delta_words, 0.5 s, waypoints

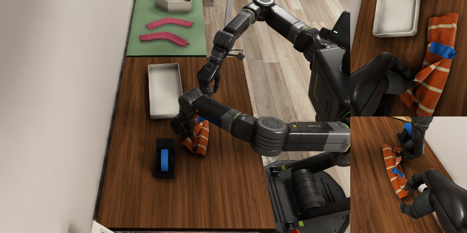R 140 985 1038, 10 99 -10, -74 0 -68, 30, tips 15 24 124, 24 69 125, 6 69 126, -10 40 66, -22 39 59. L 43 1048 860, 27 92 -29, 64 -39 -66, 0, tips 16 -40 125, 25 -49 125, 5 -48 126, -10 -43 56, -22 -42 51. Base. Camera 1078, -1 74 68, 100 1 0

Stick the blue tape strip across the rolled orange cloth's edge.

R up 1 near 1 tipaway 0 close 1t500500500i500500500m500501499r500500500l500500500 L right 12 up 14 near 13 tipaway 13 ccw 10 tipleft 15t501474489i495512495m501511493r500500500l500500500 B500500500
